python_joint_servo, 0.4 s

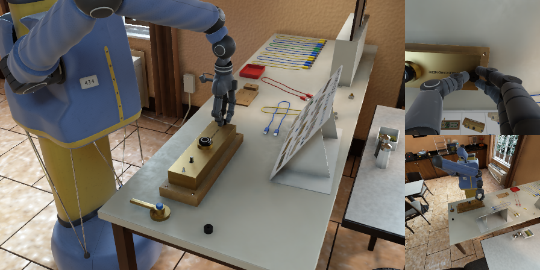R joints 126 1 -108 108 -63 29 91, 586 197 110, 0 0 -100, -29 96 0, 12, tips 0 -18 176, 15 16 178, -15 16 178. Torso joints 485. Base. Camera 1390 -781 816, -58 63 -52, 74 67 -1
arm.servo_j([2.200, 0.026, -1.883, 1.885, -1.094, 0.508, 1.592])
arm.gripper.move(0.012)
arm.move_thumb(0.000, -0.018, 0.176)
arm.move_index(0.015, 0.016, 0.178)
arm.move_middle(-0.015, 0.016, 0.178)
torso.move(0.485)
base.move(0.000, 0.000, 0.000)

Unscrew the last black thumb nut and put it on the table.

arm.servo_j([2.271, -0.001, -1.966, 1.891, -0.977, 0.545, 0.817])
arm.gripper.move(0.000)
arm.move_thumb(0.000, -0.005, 0.171)
arm.move_index(0.015, 0.005, 0.174)
arm.move_middle(-0.015, 0.008, 0.175)
